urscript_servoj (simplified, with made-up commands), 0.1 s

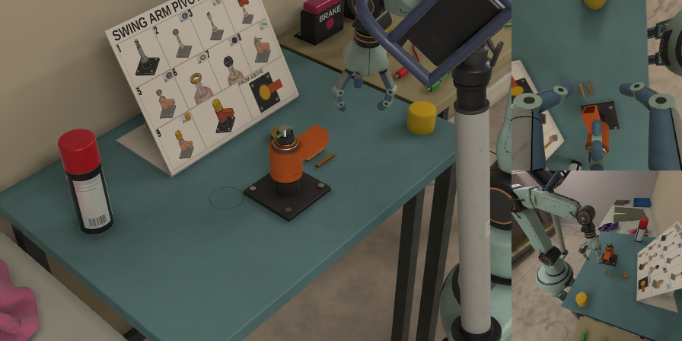R joints -4 -17 115 -5 66 -130, 326 6 178, 12 -6 -99, -70 70 -12, 76, tips 0 -46 146, 40 23 146, -40 23 146. Torso joints 247. Base. Camera -506 1112 1104, 56 -53 -63, -72 -70 -5
servoj([-0.0731, -0.2911, 2.0057, -0.0829, 1.1523, -2.2622])
rq_move(119)
set_thumb([0.000, -0.046, 0.146])
set_index([0.040, 0.023, 0.146])
set_middle([-0.040, 0.023, 0.146])
set_torso([0.247])
set_base([0.000, 0.000, 0.0000])

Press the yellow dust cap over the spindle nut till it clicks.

servoj([0.1060, -0.2883, 2.0462, -0.0620, 1.1321, -2.3791])
rq_move(118)
set_middle([-0.039, 0.022, 0.146])
set_base([0.000, 0.000, -0.0001])
